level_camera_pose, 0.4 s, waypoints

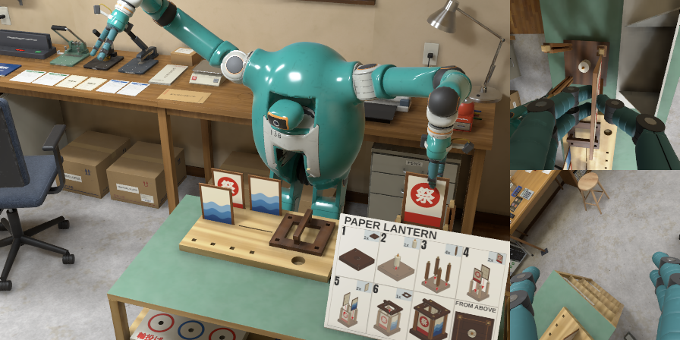R -499 696 1894, -51 75 -42, -33 28 90, 126, tips 0 -75 146, 12 74 147, -12 74 147. L 433 885 1415, 3 100 8, -38 9 -92, 0, tips 0 8 145, 12 -8 146, -12 -7 146. Base. Camera 1221, -1 51 86, 100 3 0
R375674724449575458467528590126t500500500i500500500m500500500 L608721604503600508462509408000t500500500i500500500m500500500 B500500500

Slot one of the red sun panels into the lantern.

L608724604503600508462509408000t500482491i500514494m500513494
